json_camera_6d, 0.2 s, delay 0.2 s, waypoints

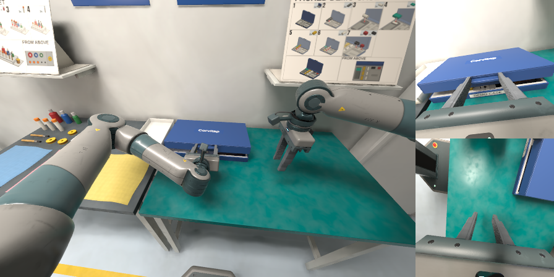R 271 89 530, 0 76 64, 7 -64 76, 44. L -8 42 663, 10 -33 94, 99 7 -8, 80. Base. Head 6 40. Camera 554, 0 -76 -65
{"right": {"position": [0.271, 0.089, 0.530], "rotation": [-0.997, -0.047, 0.058, 0.075, -0.643, 0.762], "gripper": 0.044}, "left": {"position": [-0.008, 0.042, 0.663], "rotation": [0.039, -0.943, -0.331, 0.994, 0.069, -0.081], "gripper": 0.080}, "base": [0.000, 0.000, 0.000], "head": [0.106, 0.699]}

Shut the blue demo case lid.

{"right": {"position": [0.271, 0.089, 0.529], "rotation": [-0.997, -0.046, 0.058, 0.075, -0.643, 0.762], "gripper": 0.044}, "left": {"position": [-0.010, 0.060, 0.672], "rotation": [0.046, -0.945, -0.325, 0.993, 0.079, -0.087], "gripper": 0.075}, "base": [0.000, 0.001, 0.000], "head": [0.105, 0.697]}
